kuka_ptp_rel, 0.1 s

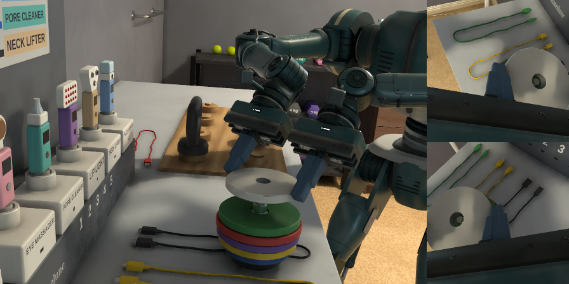R joints 86 18 -89 73 -133 63 62, 688 -65 144, 71 4 -70, 6 -100 0, 0. L joints 89 17 -94 73 -133 66 72, 686 73 143, 72 5 -69, 7 -100 0, 0. Torso joints 360. Base. Camera 1291 433 434, -71 -64 -30, -68 73 6

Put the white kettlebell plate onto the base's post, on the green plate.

R: PTP_REL {A1 -0.78, A2 -0.08, A3 -0.30, A4 -0.26, A5 -0.75, A6 -0.66, A7 0.41}
R: GRIP(0.3)
L: PTP_REL {A1 -0.81, A2 -0.16, A3 -0.31, A4 -0.34, A5 -0.78, A6 -0.61, A7 0.46}
